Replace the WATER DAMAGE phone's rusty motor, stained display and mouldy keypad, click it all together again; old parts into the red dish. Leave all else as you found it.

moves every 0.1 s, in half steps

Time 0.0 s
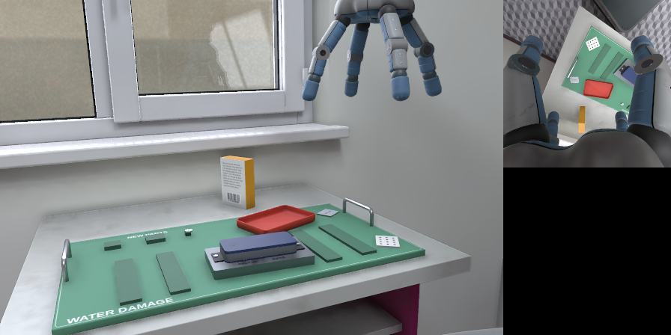C512 R544504405500600500400500491161t500407658i593500658m500593658r407500658e581446344

Rt500501500i499500500m500499500r501500500
R498500499500498500500t500512500i488500500m500488500r512500500
R494500498500492500500
R488500493500484500500t500511499i489500499m500489499r511500499
R481500489500474500500t500510499i490500499m500490499r510500499
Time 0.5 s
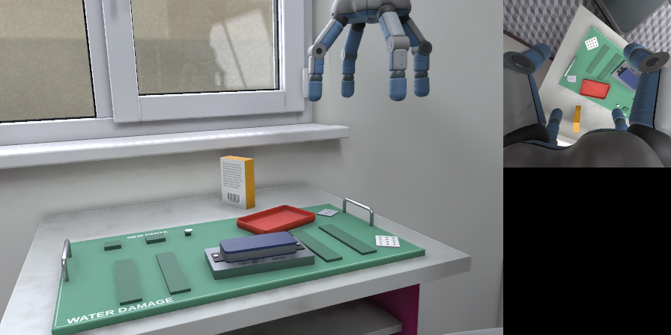C512 R543504404500600500402500482142t500420657i581500658m500581658r419500658e581446344

R473500486500464500500t500511500i489500500m500489500r511500500
R467500481500454500500t500513500i488500500m500488500r512500500
R460500476500446500500t500502500i494500500m500494500r506500500
R457500477500442500500t500502500i496500500m500496500r504500500
R457500477500442500500t500504500i495500500m500495500r505500500
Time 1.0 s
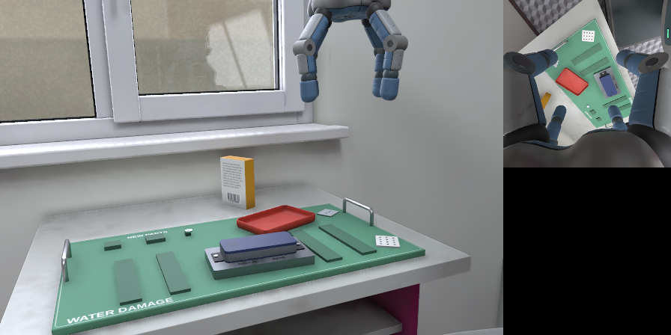C512 R532504399500600500421500439120t500430657i569500658m500569658r431500658e579446344

R459502478500444500500
R465502481502450501500t500501500i498500500m500498500r502500500
R470502483502460501500t500502500i496500500m500496500r504500500
R480502487500472500500t500501500i499500500m500499500r501500500
R488502493500484500500t500503500i497500500m500497500r503500500
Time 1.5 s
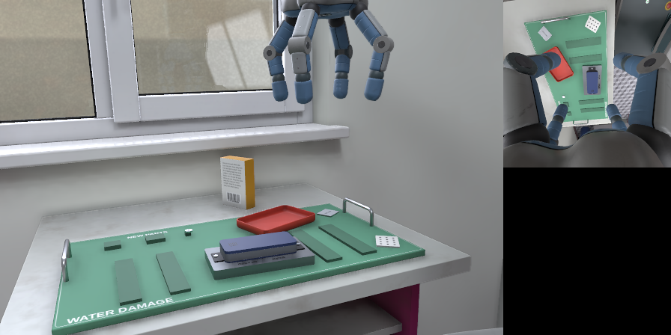C512 R525504394500600500449500414111t500435657i565500658m500565658r435500658e577446345

R494502498500492500500t500501500i499500500m500499500r501500500
R498502499i500500499m500500499r500500499
Ri501500500m500501500r499500500
hold
Rt500501500i498500500m500498500r502500500
R498504499t500512500i488500500m500488500r512500500
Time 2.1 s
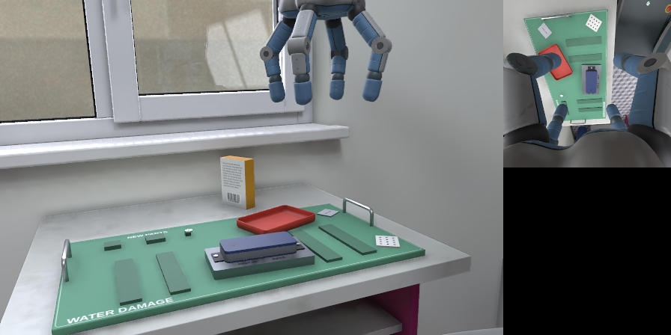C512 R524504394500600500451500413108t500437657i564500657m500564657r436500657e577446346

R493510497
R483522493t500512500i488500500m500488500r512500500
R477534488t500512500i488500500m500488500r512500500
R466550483500500500500t500512500i488500500m500488500r512500500
R455564478t500511500i488500500m500488500r512500500
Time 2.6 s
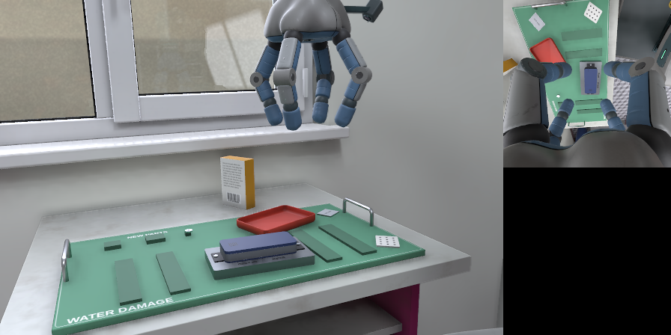C512 R518514391500600499451499413070t500457658i545500657m500545657r455500657e575447346

R447574475t500502499i496500499m500496499r504500499
R444580474t500502499i496500499m500496499r504500499
R446580474t500502500i498500500m500498500r502500500
R449578476i497500500m500497500r503500500
R460570481t500502500
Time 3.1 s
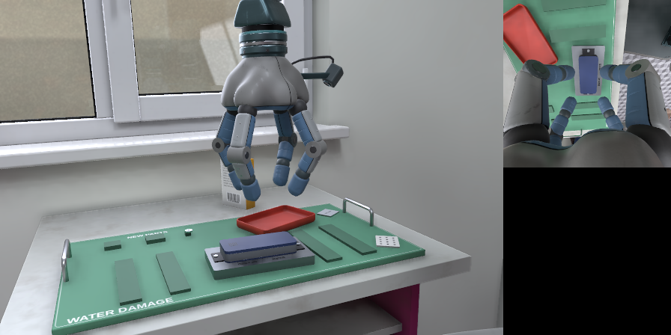C512 R503535384500600499451500413059t500461657i540500657m500540657r460500657e564448350

R473560486t500499500i501500500m500501500r499500500
R486544492t500502500i498500500m500498500r502500500
R497528497t500499500i500500501m500500501r500500501
R500514500t500502500i497500500m500497500r503500500
Rt500499500i500500501m500500501r500500501
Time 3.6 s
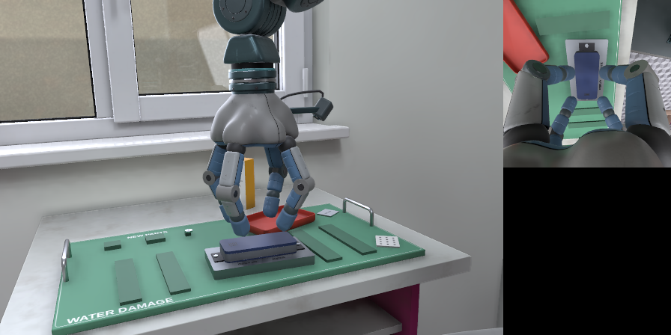C512 R501544383500600500451500413057t500462657i538500657m500538657r462500657e559449352

hold
Ri501500500m500501500
hold
R500502500
R500506500
R500512500
R500514500
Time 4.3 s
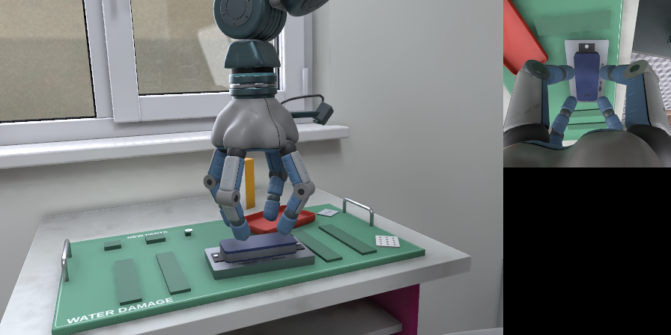C512 R501546383500600500451499413059t500461657i539500657m500539657r461500658e559450352

R500514500
R500512500
R500510500
R500508500
R500506500
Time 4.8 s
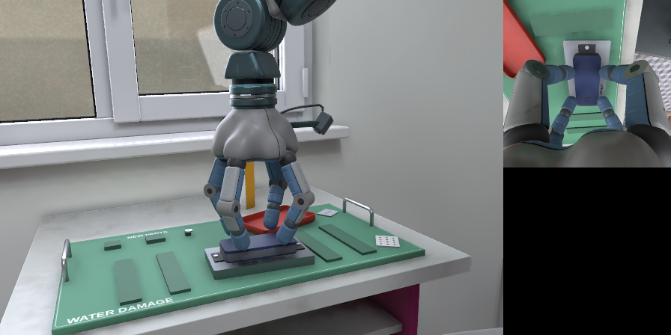C512 R501548383500600500451499413059t500461657i539500657m500539657r461500658e557450353

R501506498
hold
R500502500
Ri499500500m500499500r503500499
Rt500504500i495500500m500495500r506500499
hold
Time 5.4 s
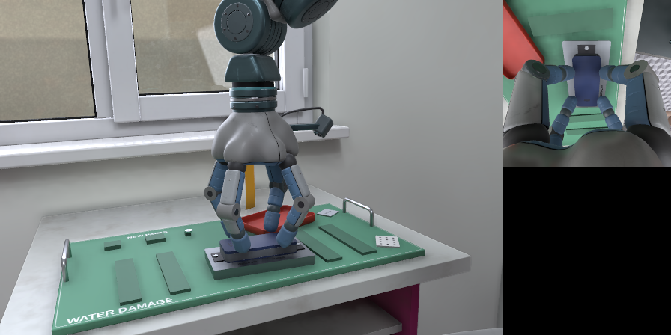C512 R501549383500600500451499413057t500462657i538500657m500538657r463500657e557450353

Rt500504500i495500500m500495500r505500500
Rt500504500i495500500m500495500r499500500
Rt500499500i499500500m500499500r499500500
Rt500503499i495500498m500495498r505500498
Rt500506498i491500497m500491497r510500497
Rt500508497i487500495m500487495r514500495
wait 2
R500484500
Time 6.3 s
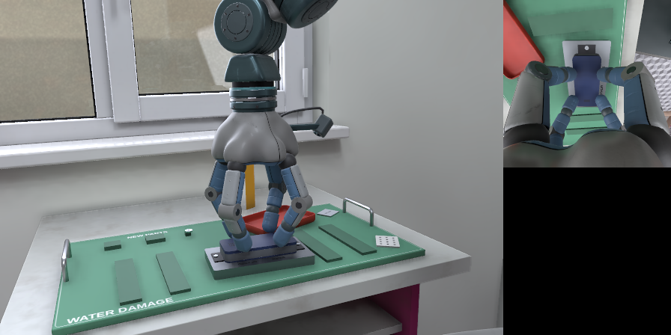C512 R501549383500600500451499413050t500465657i534500657m500534658r465500657e557450353

R502470501
R502478501
R500492500
hold
hold
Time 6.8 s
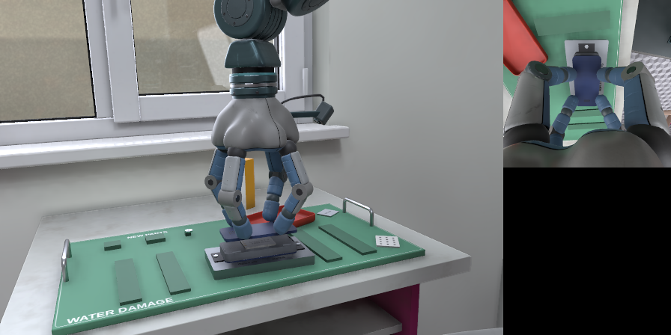C512 R501545383500600500451499413050t500465657i534500657m500534658r465500657e559450352

R494500504
R487502510
R476502520
R466500529
R453500539
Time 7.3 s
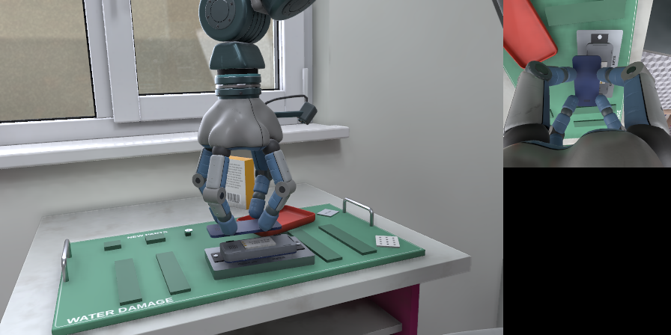C512 R495545388500600499451499413050t500465657i534500657m500534658r465500657e554451355

R445504546
R441512551
R445520546
R463530530
R483538514
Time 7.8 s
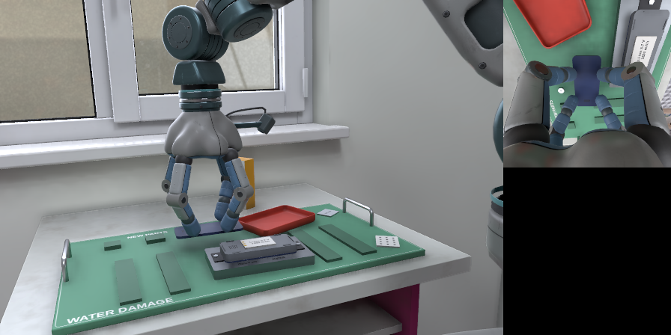C512 R482551399500600499451499413050t500465657i534500657m500534658r465500657e539457364

R494532504e492516508
R500522500
R501512498
R501508498
R500504500
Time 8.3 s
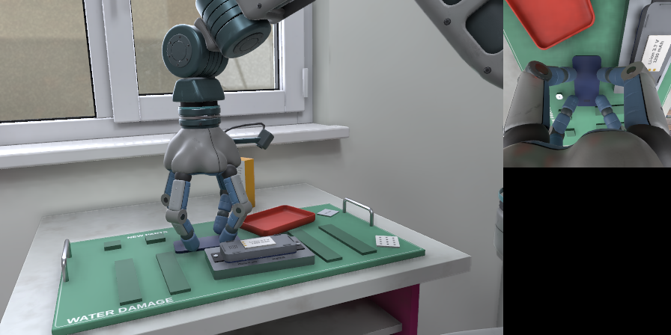C512 R482555399500600500451499413050t500465657i534500657m500534658r465500657e538460365

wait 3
Rt500507498i489500496m500489496r512500496
Rt500503499i495500498m500495498r506500498
Rt500498500i502500499m500502499r499500499
Rt500497500i504500500m500504500r497500500
Rt500496500i505500500m500505500r496500500
hold
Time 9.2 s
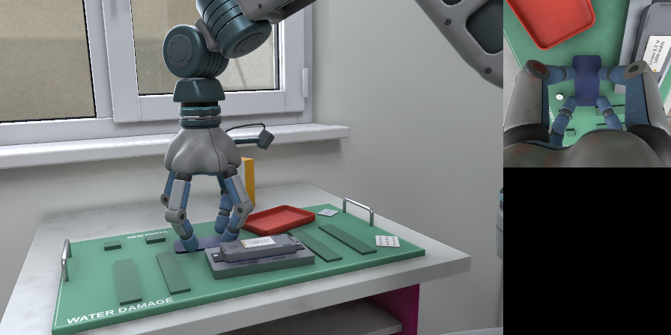C512 R482555399500600500451499413057t500462657i538500657m500538657r462500657e538460365

Rt500499500m500502500
hold
hold
R500490500
R500478500
R500468500i499500500
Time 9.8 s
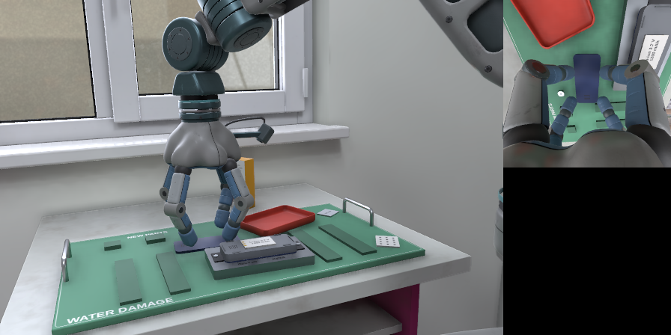C512 R482552399500600500451499413059t500461657i539500657m500539657r461500657e538459364

R503464497
R523466482
R545474461
R561482448
R568488444
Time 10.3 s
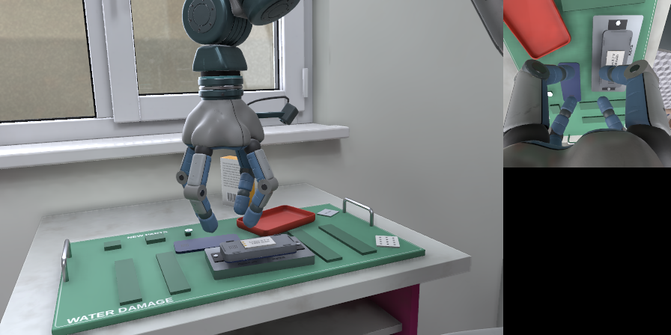C512 R492545390499600500451500413059t500461657i538500657m500539657r461500657e548453358

R563496449
R548504460
R527512477
R513516490
hold
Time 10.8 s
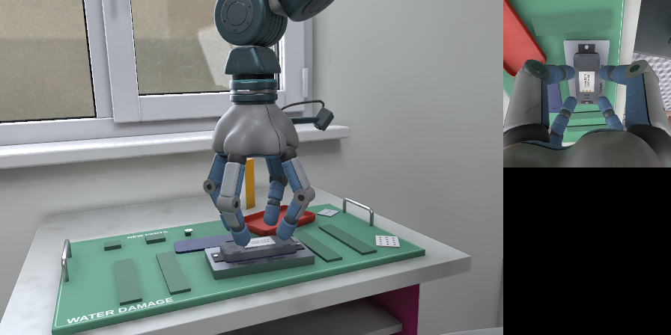C512 R501547383500600500451500413059t500461657i538500657m500539657r461500657e558450352

hold
hold
R499508502
R499516502
R500516500
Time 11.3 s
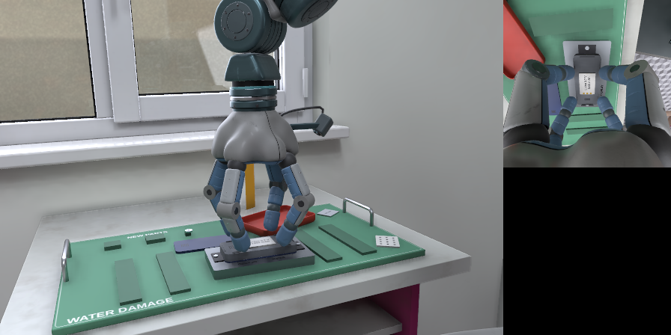C512 R501549383500600500451499413059t500461657i538500657m500539657r461500657e557450353

R501508498
R500504500
hold
R500500500
Rt500504500i496500500m500496500r504500500
hold
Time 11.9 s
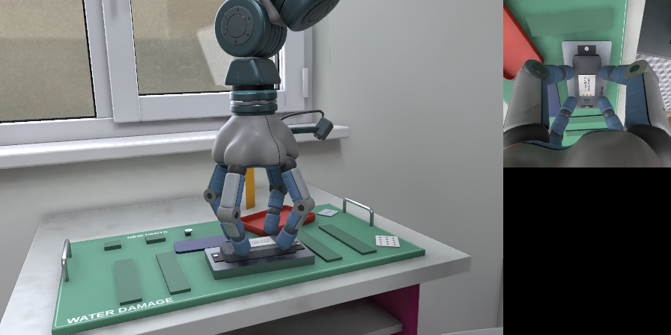C512 R501550383500600500451499413058t500462657i538500657m500538657r461500657e557451353

Rt500504500i496500500m500496500r504500500
Rt500504500i496500500m500496500r504500500
Rt500499500i496500500m500496500r504500500
Rt500499500i500500501m500501500r499500500
Rt500503499i495500498m500495498r505500498
Rt500508498i490500496m500490496r511500496
Rt500510497i486500494m500486495r514500495
Ri486500495
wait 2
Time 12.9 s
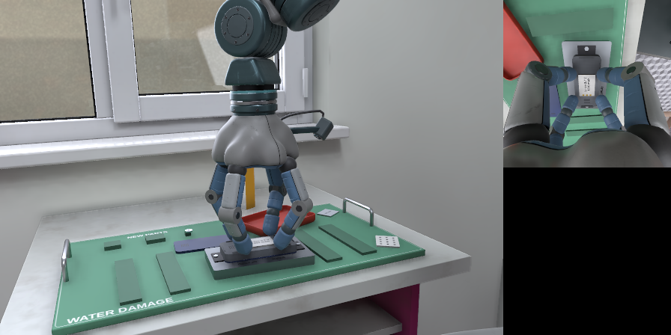C512 R501550383500600500451500413051t500465657i534500657m500534657r465500657e557451353

R500480500
R500464500
R500472500
hold
hold
hold
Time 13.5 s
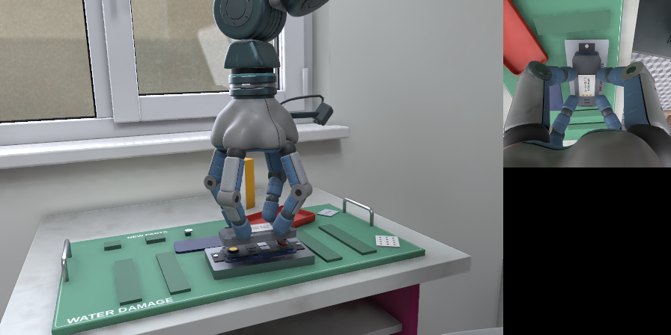C512 R501545383500600500451499413051t500465657i534500657m500534657r465500657e559450352

R505496504
R513494510
R527496523
R544498534
R562500548
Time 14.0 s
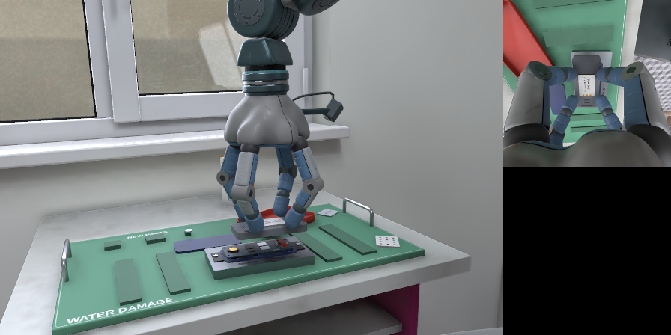C512 R506544387500600500451499413051t500465657i534500657m500534657r465500657e562449353

R572500559
R577504564
R574510560
R557524544
R534536528
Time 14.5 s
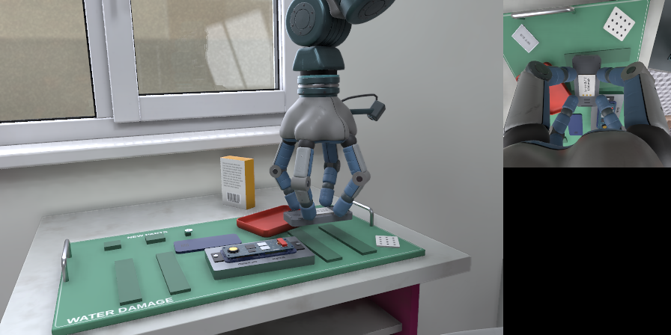C512 R525547402499600499451499413051t500465657i534500657m500534657r465500657e569450356

R514534513
R506524502
R501514498
R498508499
R498504499
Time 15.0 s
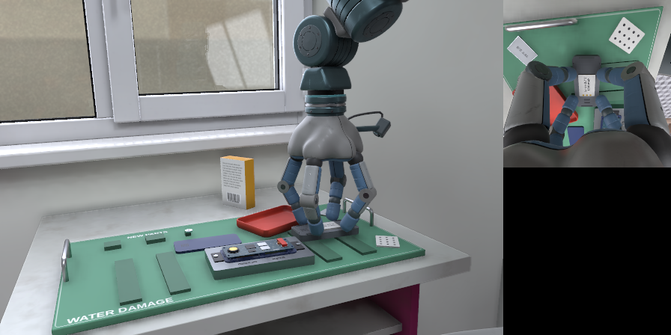C512 R527553404500600500451499413051t500465657i534500657m500534657r465500657e568451358

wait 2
Rt500508498i488500496m500488496r513500496
Rt500504499i494500498m500494498r506500498
Rt500499500i502500500m500502500r499500500
Rt500497500i505500500m500504500r496500500
Rt500496500i506500500m500505500
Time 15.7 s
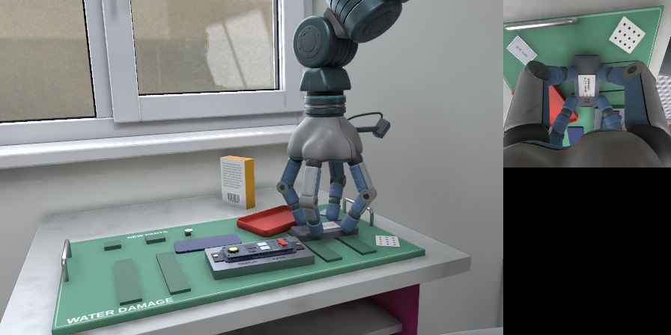C512 R527553404500600500451500413054t500463657i536500657m500536657r463500657e568451358

Ri504500500
Rt500499500
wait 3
R500494500
R500488500
R500476500
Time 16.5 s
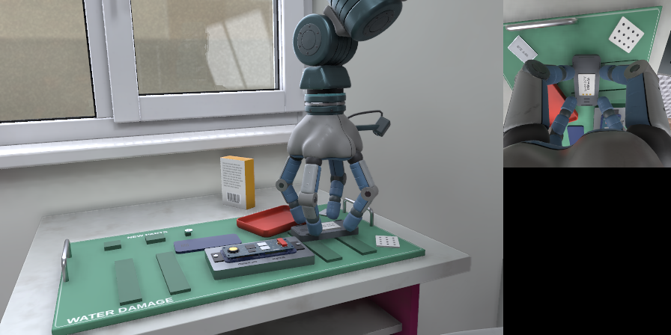C512 R527552404500600500451499413059t500461657i539500657m500539657r461500657e569451357

R499468502
R500472500
R500484500
R500492500
hold
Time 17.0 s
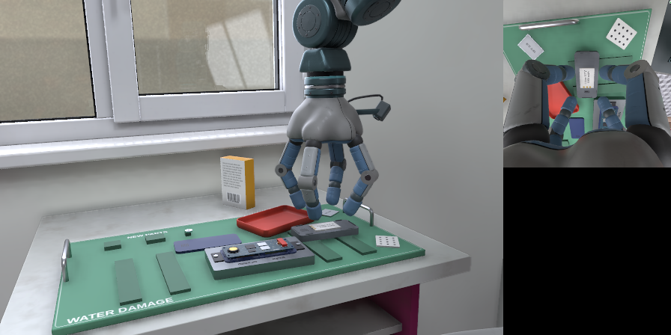C512 R527546404500600500451500413059t500461657i539500657m500539657r461500657e570450356

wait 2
Rt500497501i504500501m500502501r496500502
Rt500484504i521500504m500515504r478500504
Rt500467505i554500499m500535505r446500499
Rt500456501i567500490m500546501r433500489
Rt500461496i560500482m500541496r441500482
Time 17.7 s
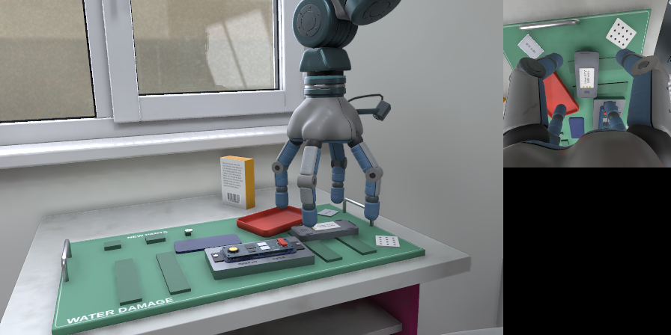C512 R527546404500600500451499413119t500430662i583500660m500568663r417500660e570450356

Ri534500484m500526495r466500484
Rr483500489
Ri511500491r489500492
Ri509500493
Rt500512500m500488500r494500495
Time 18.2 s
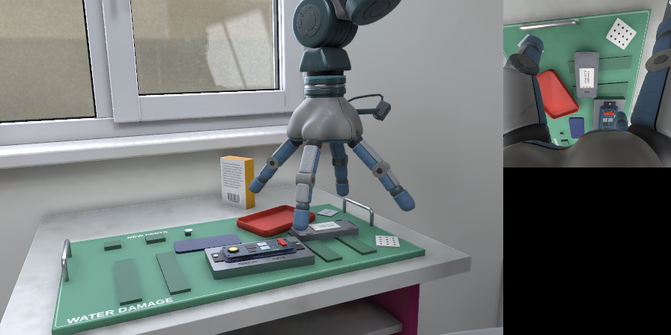C512 R527546404500600500451499413161t500407657i621500641m500594658r379500641e570450356

R497498497500496500500
R492498492500492500500t500511500
R488498488500486500500t500511499m500490499
R483498484500480500500t500511500m500490500
R479498478500474500500t500511500m500489500
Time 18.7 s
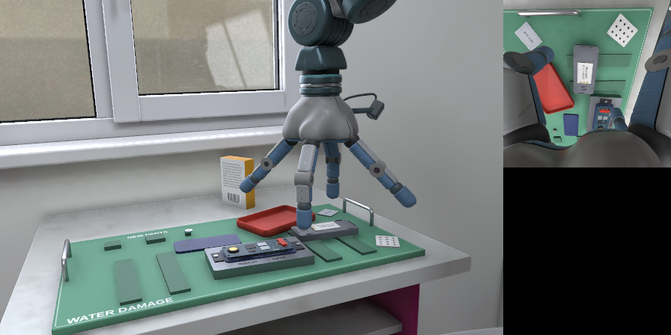C512 R524546402500600500460500408132t500426657i624500638m500577658r376500638e570450355

R477496473500468500500t500512500m500489500
R475496472500466500500t500512500m500489500
R473496471500466500500t500511500m500489500
R471496470500466500500t500512500m500489500
R471496470500466500500t500512500m500489500
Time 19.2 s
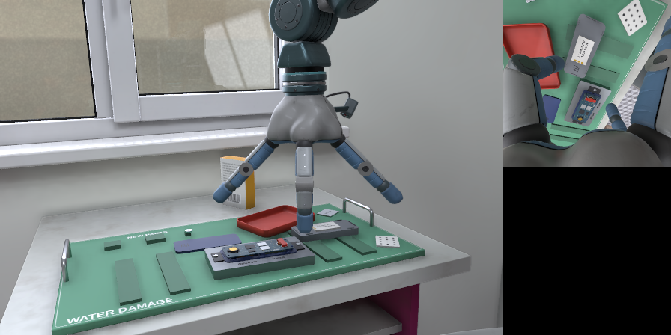C512 R517545394500600500490500400099t500443658i624500638m500561658r376500638e568449352

R473498471499466502500t500512500m500489500
R472500473499466502500t500512500m500488500
R474500474500468500500t500512500m500488500
R478504475500472500500t500513500m500487500
R484510482500478500500t500513500m500487500
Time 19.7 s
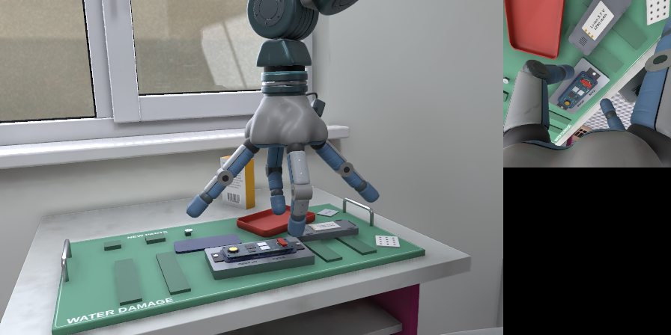C512 R510545387500600500521500402063t500462658i624500638m500544658r376500638e565449351

R490512489500486500500t500513500m500487500
R493512495t500513500m500487500
R498508499t500513500m500486500
R502504501t500506499m500486499
Rt500506499m500486499
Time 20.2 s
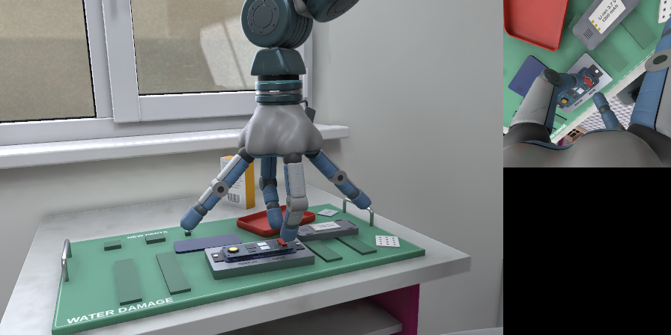C512 R509548385500600500527500404025t500481658i624500638m500525658r376500638e563449352

Ri499500501m500496498r501500501
Ri500500499m500496500r500500499
Ri499500501m500497499r501500500
Ri501500499m500497501r499500499
Rt500502499i499500501m500498499r501500501
